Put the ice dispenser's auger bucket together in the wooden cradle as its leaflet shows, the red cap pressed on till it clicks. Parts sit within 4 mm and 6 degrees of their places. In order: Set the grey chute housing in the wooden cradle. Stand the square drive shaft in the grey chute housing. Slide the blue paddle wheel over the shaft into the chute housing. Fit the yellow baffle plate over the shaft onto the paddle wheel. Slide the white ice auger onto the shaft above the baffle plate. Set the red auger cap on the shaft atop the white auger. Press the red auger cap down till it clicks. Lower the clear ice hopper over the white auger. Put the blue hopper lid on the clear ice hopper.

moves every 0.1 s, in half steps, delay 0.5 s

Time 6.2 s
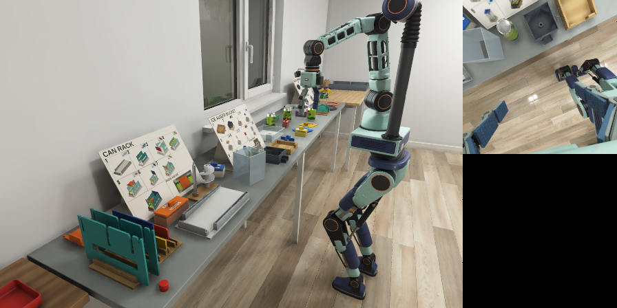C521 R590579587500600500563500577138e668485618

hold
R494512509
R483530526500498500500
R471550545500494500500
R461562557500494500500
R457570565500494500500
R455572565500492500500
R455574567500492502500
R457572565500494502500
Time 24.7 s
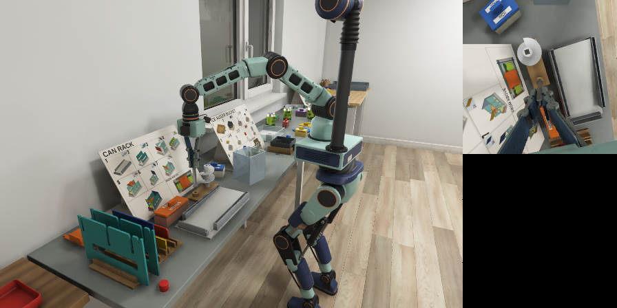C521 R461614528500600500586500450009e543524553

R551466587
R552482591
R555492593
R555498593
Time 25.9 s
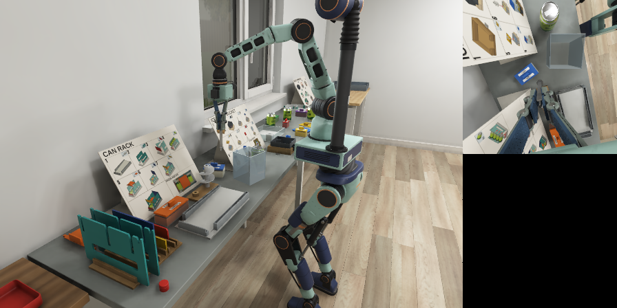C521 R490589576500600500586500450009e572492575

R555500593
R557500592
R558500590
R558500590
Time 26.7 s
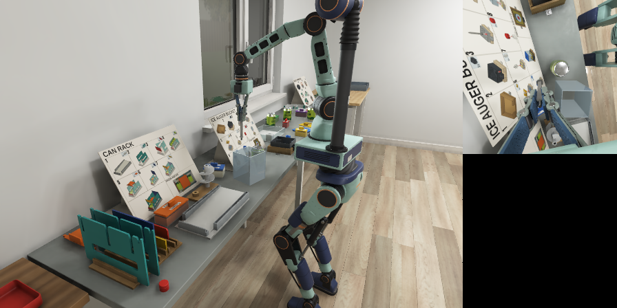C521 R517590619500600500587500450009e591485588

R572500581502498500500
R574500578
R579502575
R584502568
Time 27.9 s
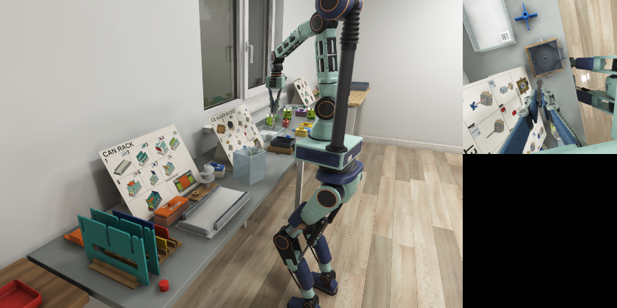C521 R564592666499600500587501451009e601484595

R504552499
R500526500
hold
hold
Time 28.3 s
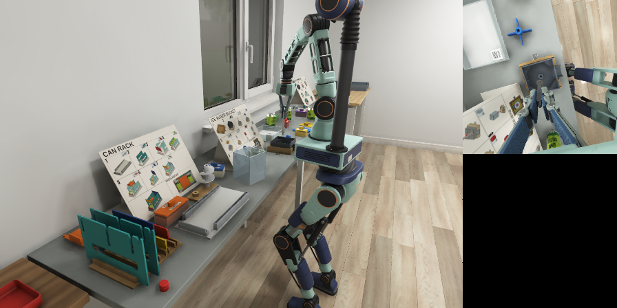C521 R578605674499600500587500451009e594485601

R500498498
hold
R499502496
R499506494498498502500
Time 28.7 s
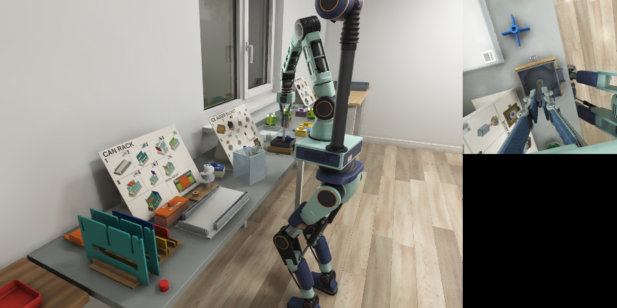C521 R579615675500600500587500451009e587488607

R499512494
R502518498500500500500
R500518500
R500516500
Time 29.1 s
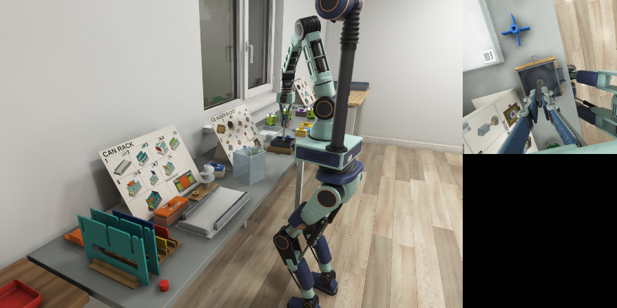C521 R579614674500600501587500451009e587488607

R500516500
R500516500
R500516500
R500516500
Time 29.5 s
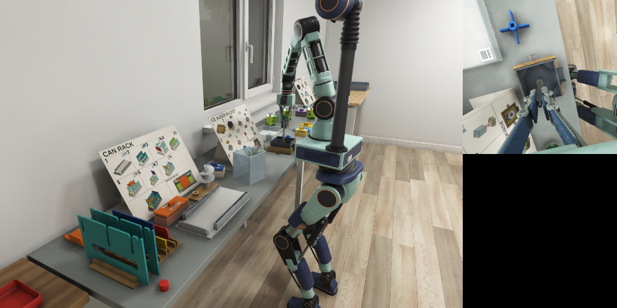C521 R579618673499600500588500452009e585489608

R500510500
hold
hold
R500508498500500500540
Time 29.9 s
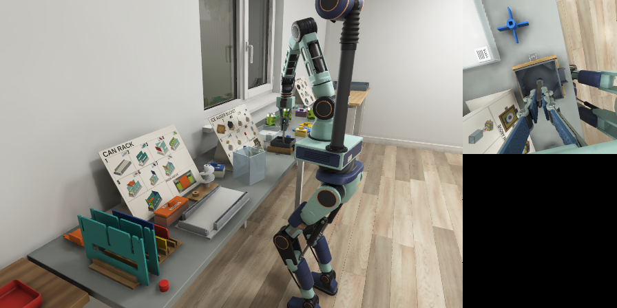C521 R579622674499600500588500452009e583490611

hold
hold
R500498500
hold
hold
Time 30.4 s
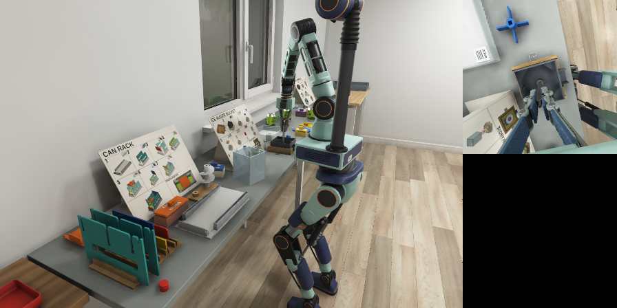C521 R579622674499600500588501452009e583491611

hold
hold
R500490500
R500470500
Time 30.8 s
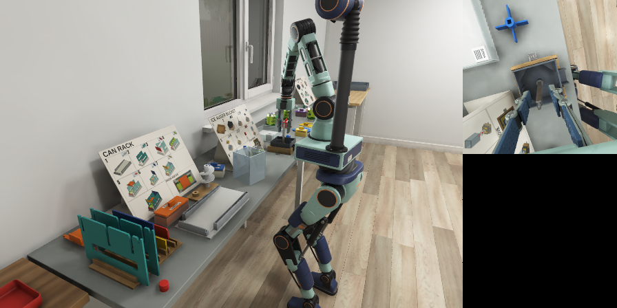C521 R579623673499600500588501452049e583491611

R500446500
R500426500
R489420496500490500500
R470428492500472500500
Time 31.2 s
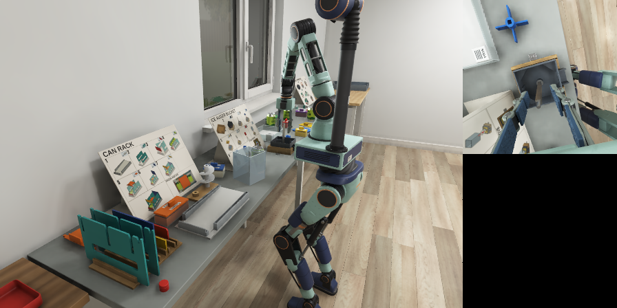C521 R579623673499600500588501452050e583491611

R448454487498458498500
R431480484498446498500
R422500480500440500500
R422510478500440500500
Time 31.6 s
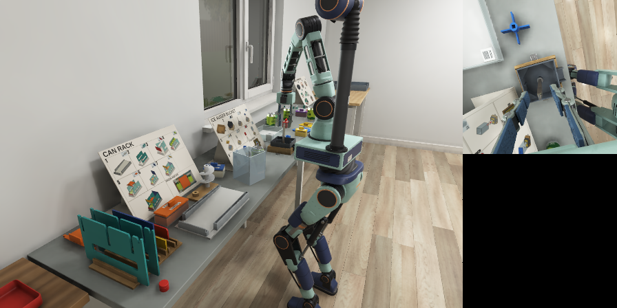C521 R579613673499600501588501452050e589487605

R422516480500438500500
R426522481500440500500
R430530480500440500500
R439538482500444500500
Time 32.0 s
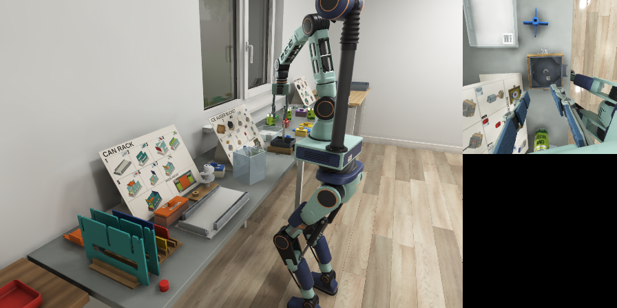C521 R569602671500600500598500479050e593485600

R452540488500454502500
R474538493500474502500
R489528496500488502500
R496514499
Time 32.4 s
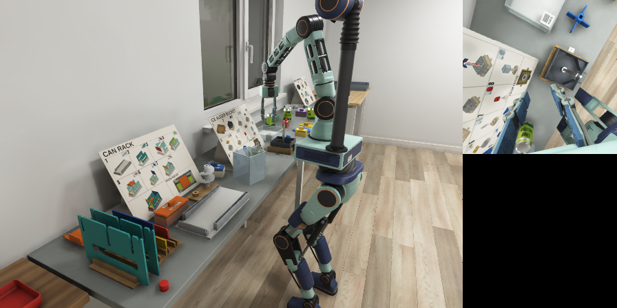C521 R550606666501600500595500530050e584488602

hold
hold
hold
hold
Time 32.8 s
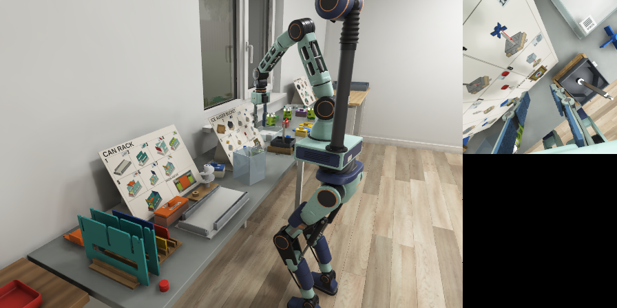C521 R542613664501600500584499555050e579490605

hold
hold
B500498500
B499495500
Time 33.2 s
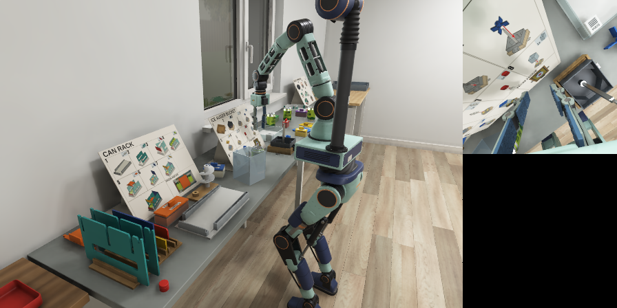C521 R541615664500600500583500556050e578491605

B498491500
B498487500
B497483500
B497480500
B496478500
B496475500
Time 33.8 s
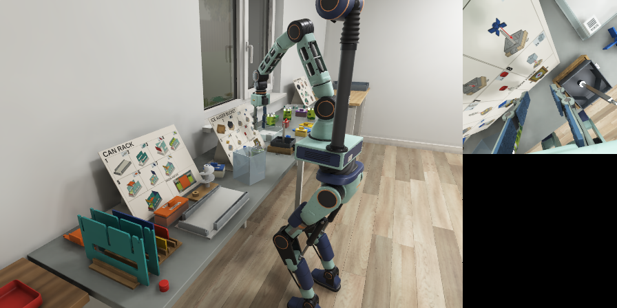C521 R542615665500600500583500556050e579491606

B495471500
B495469500
B494467500
B494465500
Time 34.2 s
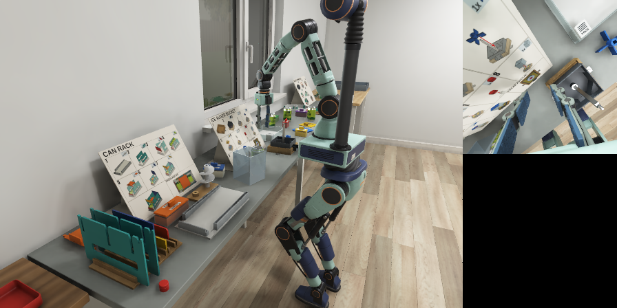C521 R548615670500600500583500556050e584491610

B494464500
B494463500
B494462500
B493461500
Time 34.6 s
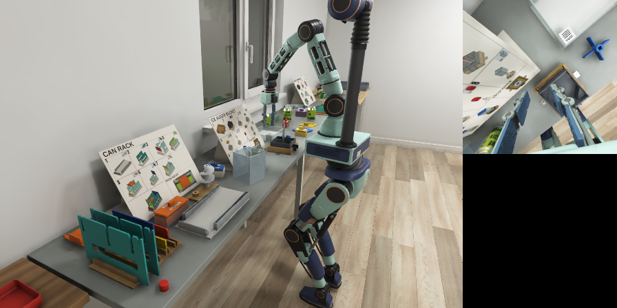C521 R558615678500600500583500556050e593491619

B493461500
B493461500
B494462500
B494463500
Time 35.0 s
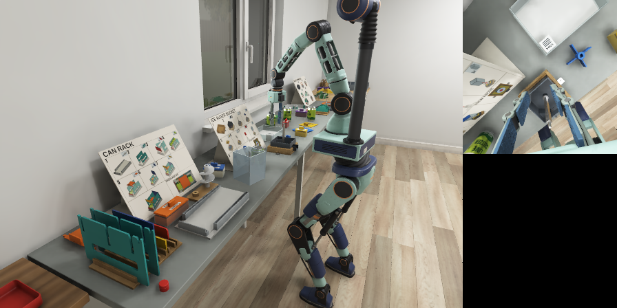C521 R570615689500600500583500556050e605491629

B494465500
B494466500
B495468500
B495471500
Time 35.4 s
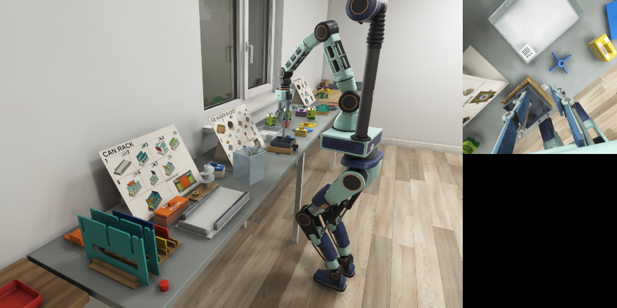C521 R583615700500600500583500556050e618491640

B496473500
B496476500
B496479500
B497482500
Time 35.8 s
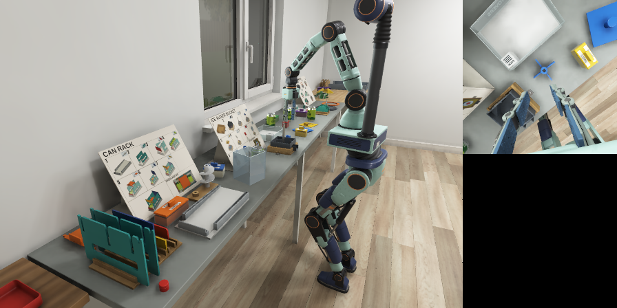C521 R594615711500600500583500556050e630491651

B498485500
B498489500
B499493500
hold
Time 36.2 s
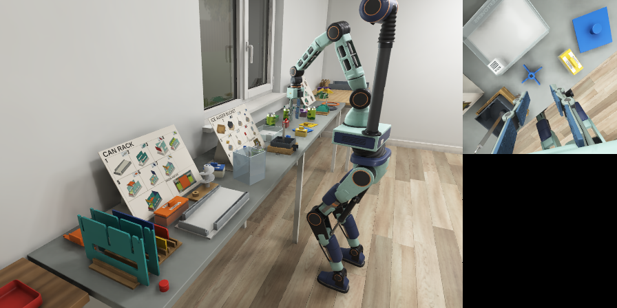C521 R603615719500600500583500556050e639491659

hold
hold
hold
hold
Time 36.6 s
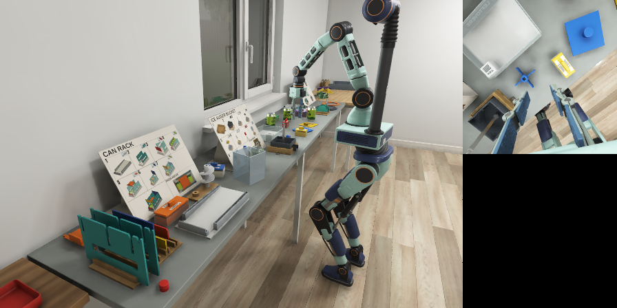C521 R607615723500600500583500556050e644491664

R489516496
R478534492
R465552491
R459560490
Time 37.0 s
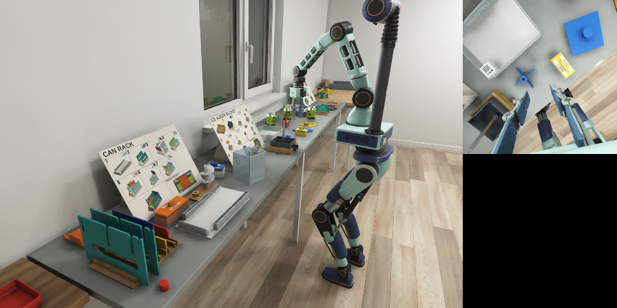C521 R607615723500600500583500556050e644491664

R459560490
R463556490
R472544492
R480530494
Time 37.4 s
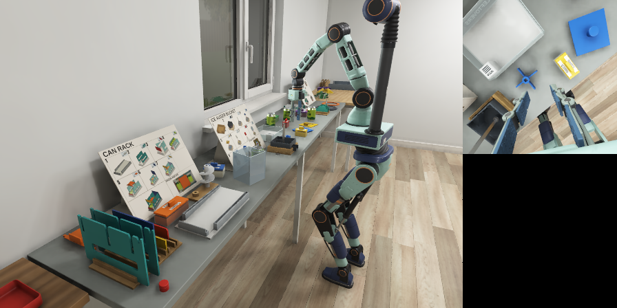C521 R603621722500600500583500556050e639494666

R489514496
hold
hold
hold
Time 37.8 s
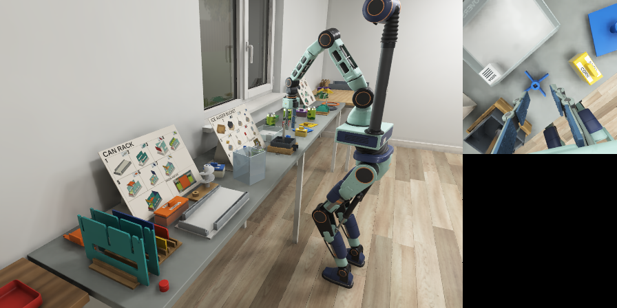C521 R595633720501600500583499556050e631499669

R500524502
R500546502
R500548502
R500538500
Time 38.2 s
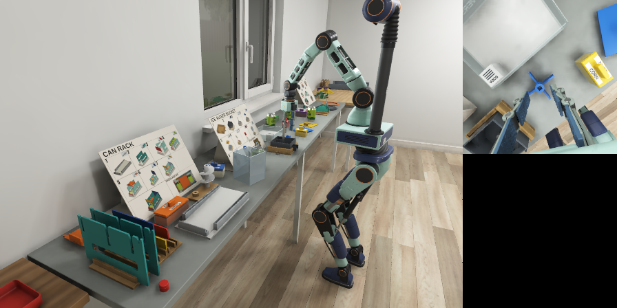C521 R593635719500600500583500556050e628501670

R500520498
R500506500
hold
hold
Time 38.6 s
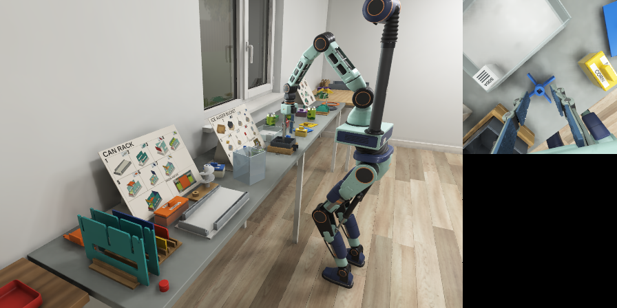C521 R593643719500600500583500556050e625505673

R500500500500500500460
R500500500500500500460
R500500500500500500460
R500500500500500500460
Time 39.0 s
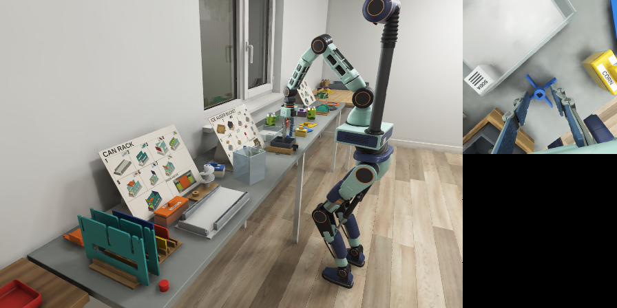C521 R593645719500600500583500556050e623506674

hold
hold
hold
hold
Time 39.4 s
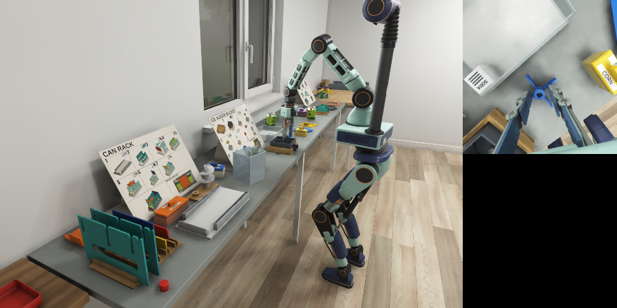C521 R593645719500600500583500556035e624506674

R498476490
R497450478500498500500
R494430462500496500500
R491420447
R491414439500496498500
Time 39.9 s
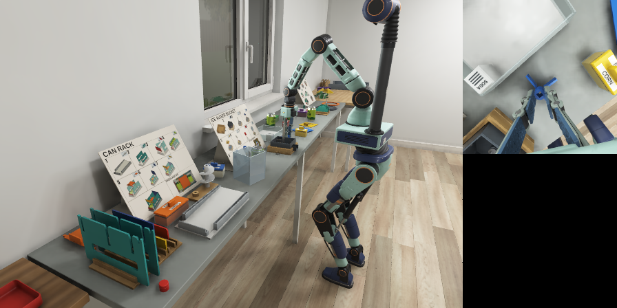C521 R593645719500600500583500556021e624506674

R490414435500494498500
R490416435
R490418435498496498500
R490420435498496500500
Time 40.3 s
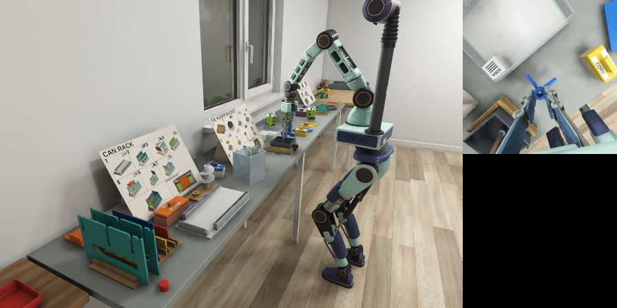C521 R592634713499600501582500558021e628500668

R489426439498496500500
R492440451500496498500
R495458466
R496478482498498500500
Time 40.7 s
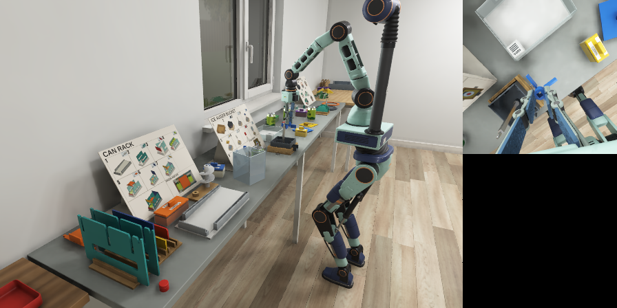C521 R590615699500600501580500560021e641491656

hold
hold
hold
R484502483500502500500
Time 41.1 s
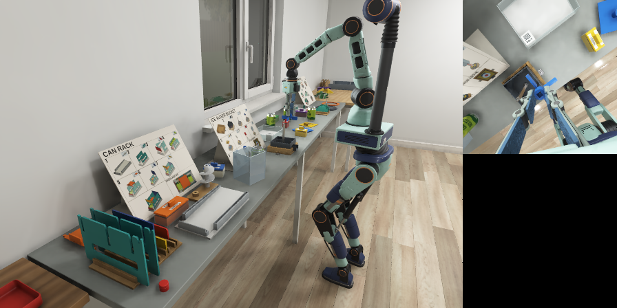C521 R588600687500600501578499562021e653486650

R470504465
R457506450500502500500
R456508446500502500500
R469520462
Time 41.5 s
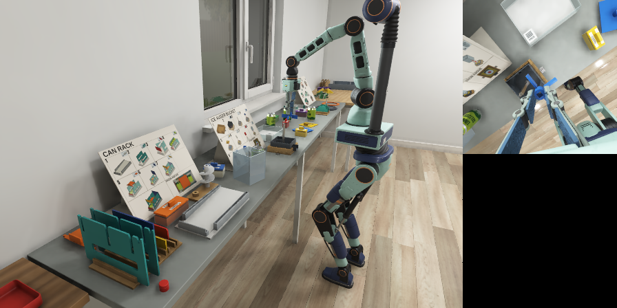C521 R588599686500600500578500563021e655485649

R486530483
R497526495
R500520500
R500518500
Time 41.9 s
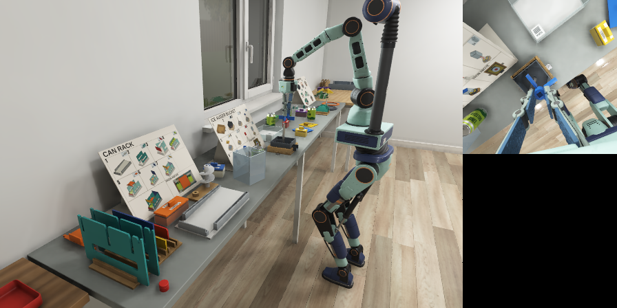C521 R581600678500600500579500562021e652486648

R500518500
R500518500
R500520502
R500526502
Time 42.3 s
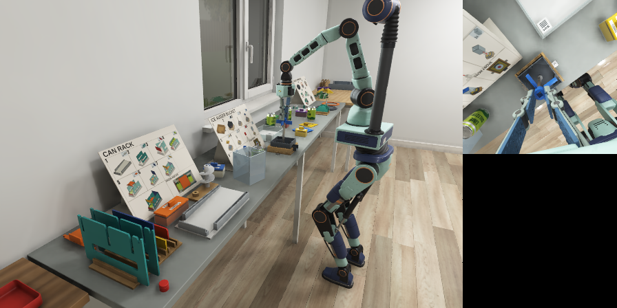C521 R578605674500600500579500561021e647488647

R500532500
R502546498e471512496
R502562498500498500500e460518496
R500574500
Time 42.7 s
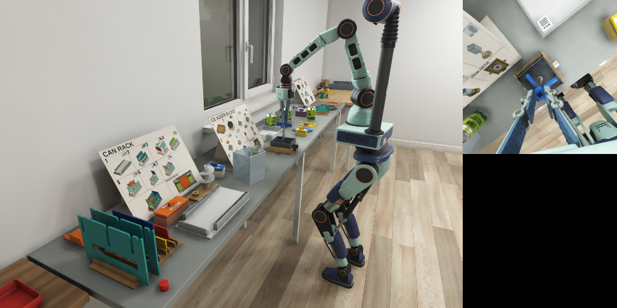C521 R578609674500600500579500561021e645488648

R500576500
R500572500
R500562500
R500544500
